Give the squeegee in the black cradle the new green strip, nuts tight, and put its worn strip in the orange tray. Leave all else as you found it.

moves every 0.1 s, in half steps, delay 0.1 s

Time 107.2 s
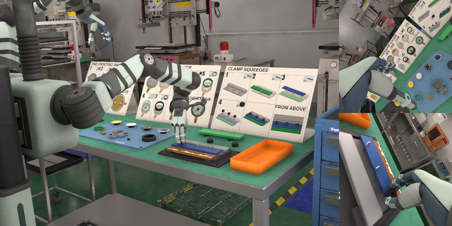C514 R507613605501600500474500404021t514522605i520555605m506557606r492536547e476538587 L429520654500600500436500423081t513510603i518411604m503411605r489410602e352490620

R499500498500514500500t500499500i500501500m500501500e509490490
R497498497500530500500t500497500i500503500m500502500
R499500498502564501500t500494500i499508500m500506499r500499502
R499500496502598501500t499495500i499508500m500505500r500499504
R500498494500614500500i500504500m500503500r500498505
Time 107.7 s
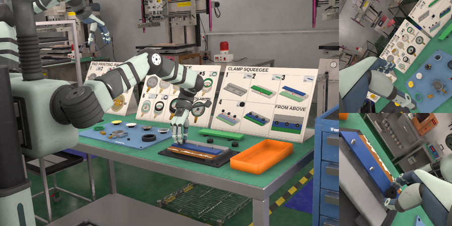C514 R506613605500600500441500419031t514518604i520561605m506561605r492535548e482536581 L429520655500600500436500423081t513510603i518411604m503411605r489410602e352490620

R497498495500616500500r500499505
R495498496500616500500r500499504
R495498496500614500500r500500503
R496498499502616501500
R496498499502616499500
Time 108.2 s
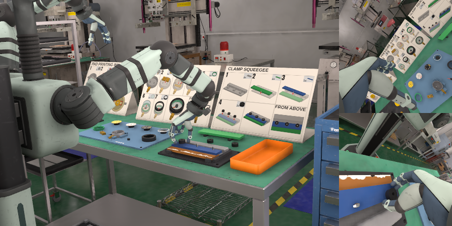C514 R506613605500600499401500515035t513516604i520563605m506563605r492534555e495529561 L429520654500600500436500423081t513510603i518411604m503411605r489410602e352490620

R496498499500614500500
R496498501500616500500e490454431
R496498501500616500500
R496498501501616498500
R498498501501616498500
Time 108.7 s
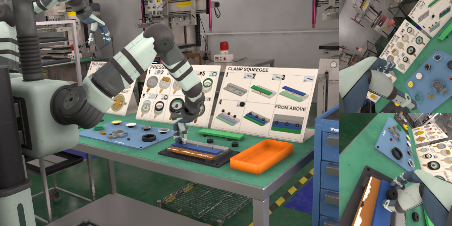C514 R506613604499600499467500595035t513516604i520563605m506563605r492534555e493515542 L430520654500600500436500423081t513510603i518411604m503411605r489410602e352490620

R497498503501614498500
R497498503501606498500
R499498504501598498500e455476556
R499498502500594500500e453484570
R499498502500592500500
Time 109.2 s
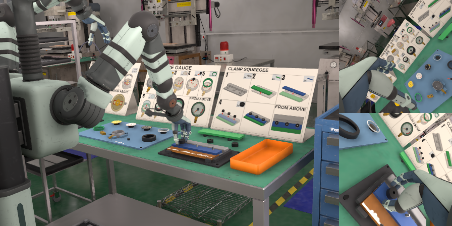C514 R506613605500600500561500579035t513516604i520563605m506563605r492534555e482506547 L429520654500600500436500423081t513510603i518411604m503411605r489410602e352490620

R499498502501592498500
R499498504501600498500
R499498502500612500500
R502498501500616500500
R502500501500618500500
